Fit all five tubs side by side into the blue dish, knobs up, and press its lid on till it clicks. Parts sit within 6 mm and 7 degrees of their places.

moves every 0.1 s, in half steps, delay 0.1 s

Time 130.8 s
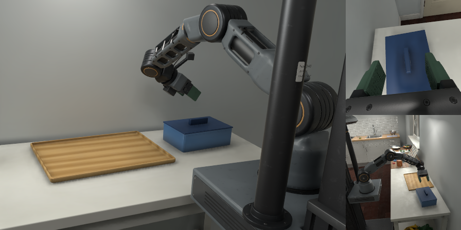C516 R520577584570557543552500415070e531511502

hold
hold
hold
hold
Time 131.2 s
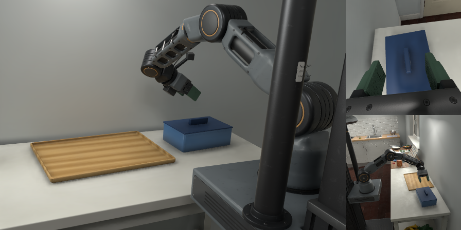C516 R520577584570557543552500415070e531511502

done
